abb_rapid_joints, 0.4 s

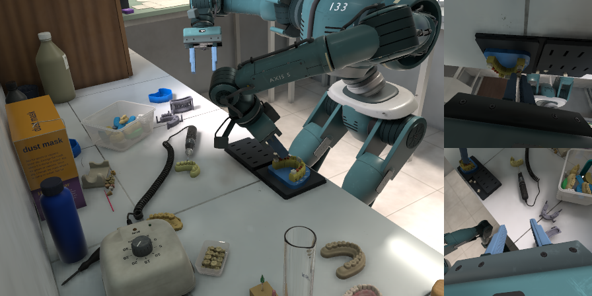R joints 78 76 -68 131 -82 61 -5, 396 -181 142, 32 54 -77, 86 -51 0, 50. L joints 107 31 -122 81 126 -101 29, 420 220 63, -56 11 -82, -20 -98 1, 9. Torso joints 264. Base. Camera 895 838 515, -41 -77 -49, -87 50 -6
T_ROB_R: MoveAbsJ [78.4,75.7,-67.6,131.0,-81.9,61.1,-4.8], vmax, fine, tool0;
T_ROB_R: g_MoveTo 49.8;
T_ROB_L: MoveAbsJ [106.8,31.4,-121.9,81.3,126.3,-100.7,29.3], vmax, fine, tool0;
T_ROB_L: g_MoveTo 8.7;
Set_torso [264.1];
Set_base [0.0,0.0,0.0];

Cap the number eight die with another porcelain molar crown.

T_ROB_L: MoveAbsJ [106.1,31.6,-122.0,81.6,125.8,-99.9,29.3], vmax, fine, tool0;
T_ROB_L: g_MoveTo 6.1;
